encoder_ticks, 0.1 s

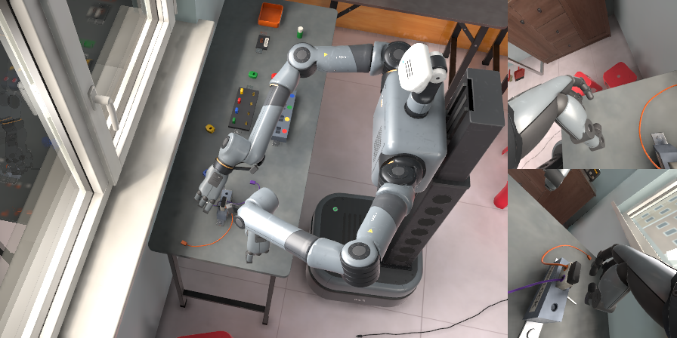R joints 83 20 -92 76 56 -25 19, 628 199 53, 32 7 -95, 29 94 17, 5, tips 17 31 107, 25 61 109, 6 44 74, -13 40 66. L joints 82 92 -95 110 -95 77 -38, 472 321 71, 17 -35 -92, 22 -90 38, 33, tips 17 -13 110, 27 -80 112, 6 -44 75, -13 -40 67. Torso joints 558. Base. Camera 426 1023 1776, 3 -49 -87, -99 -12 3
2987,2272,1005,2918,2690,1759,2267,5,17,31,107,25,61,109,6,44,74,-13,40,66,2986,3097,964,3301,971,2928,1613,33,17,-13,110,27,-80,112,6,-44,75,-13,-40,67,558,0,0,2048

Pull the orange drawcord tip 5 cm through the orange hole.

2982,2271,1006,2920,2678,1758,2274,5,17,31,107,25,61,109,6,44,74,-13,40,66,2986,3097,964,3301,971,2928,1613,33,17,-12,110,27,-81,112,6,-44,75,-13,-40,67,557,0,0,2048
